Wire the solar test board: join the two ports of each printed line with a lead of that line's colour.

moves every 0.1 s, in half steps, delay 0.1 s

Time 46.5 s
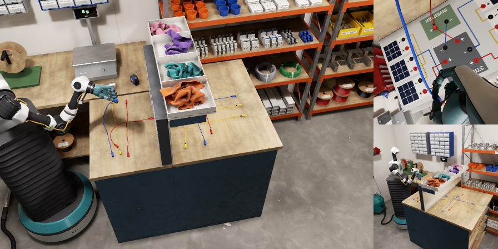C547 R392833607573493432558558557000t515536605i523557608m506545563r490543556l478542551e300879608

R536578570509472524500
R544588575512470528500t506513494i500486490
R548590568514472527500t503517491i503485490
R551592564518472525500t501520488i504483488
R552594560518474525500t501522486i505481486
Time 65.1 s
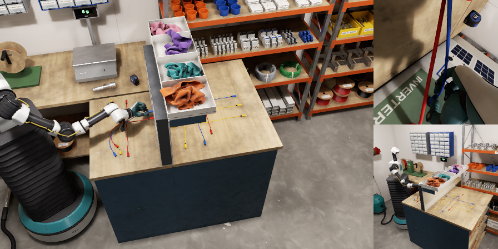C547 R430897648597521511484526595004t519532603i522559605m506544564r490541557l478541552e313876592

R456484484501518527500t499499502i498503502m500500506r500499504
R451494460501526532500t499498503i497503502m500500506r500500507
R448506438502532533500i498502501m500500506l501498503
R447512419503538533500t500499501l501498503
R448514404504542528500i499501500m500500503r500500502
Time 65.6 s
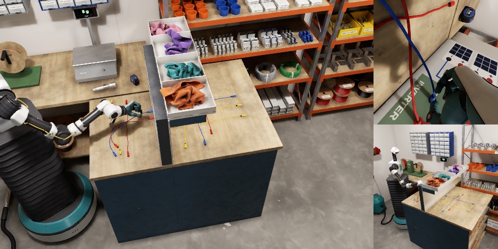C547 R418896640590543495495522597006t518531606i519562607m506543571r491540564l479539555e306881589

R449512400504542522500l500500502
R448510398505542519500
R447508400507542514500
R442508400508544510500l500501501
R438510406508546505500
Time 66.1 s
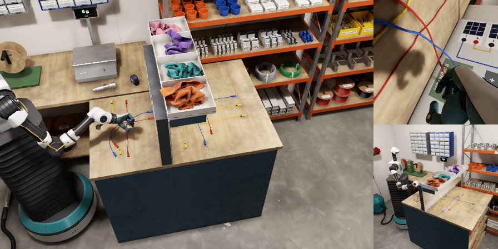C547 R404900613572561467527519594007t518531606i518563607m506543574r491540566l479538558e298886571

R432514408510548503500
R429518415512550498500
R428522426514550493500
R432528442517550488500
R443532459517548483500
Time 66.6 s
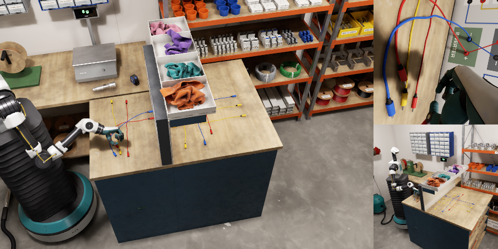C547 R387905589553567447564510576007t518531606i518563607m506543574r491540566l479539559e284888552

R463530479515538484500
R483524494510526488500
R496512501506514494500
hold
hold
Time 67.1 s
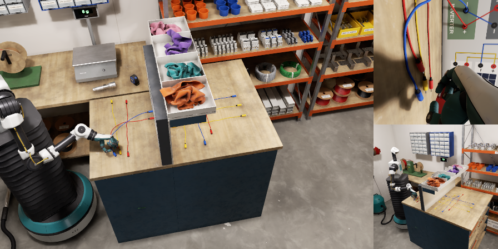C547 R378912583544568441584493554007t518531606i518563607m506543574r491540566l479539559e273891553

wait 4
R501498502
hold
R501498502
hold
hold
R499506503
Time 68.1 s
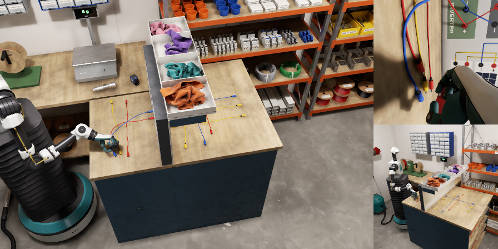C547 R378912583544568441584493554007t518531606i518563607m506543574r491540566l479539559e273891553

R501516502
R500524500
R500526500500498500500
R498528501
R499528503
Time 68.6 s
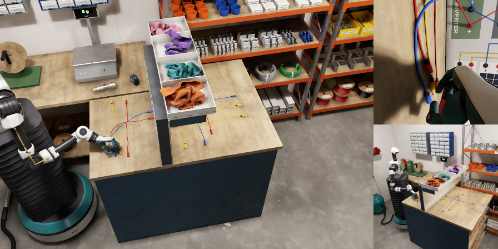C547 R378918583544568441583493555007t518531606i518563607m506543574r491540566l479539559e272891554

R499522503
R499512503
R498504501
Rt501499501
R500502500
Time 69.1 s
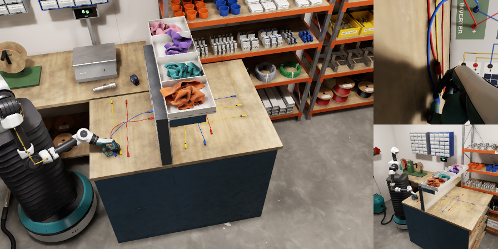C547 R378922583544568442583493555007t516531606i518563607m506543574r491540566l479539559e271891554

hold
hold
Rt502500501i500499500
Rt501504501i500495500
hold
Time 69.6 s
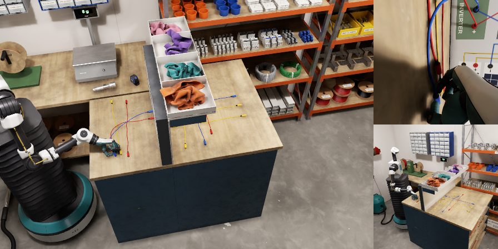C547 R378922583544568442583493555007t516531606i518563607m506543574r491540566l479539559e271891554

Ri500495500
Ri501495500
Rt502503498i501495498
Rt503513492i503486491m500500497r499500498l500500498
Rt504522485i505479484r500500497
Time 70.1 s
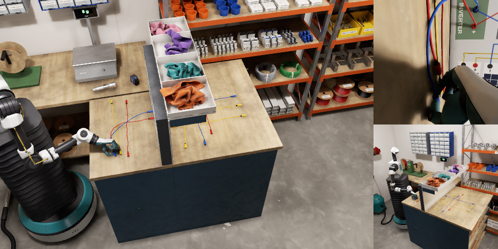C547 R378922583545568442583493555001t516534606i518559608m506543574r491540566l479539559e271891554

Rt504524484i505478483m500500497l501500497
R498496501t504525484i505476483m500500497r500500497
R499484503498500501500m500500497r500500497l501501498
R507458508497498503500t504525483i505476482m500500497l500500498
R521426518496494508500t504521485i505479484m500500497r500500497l500500498
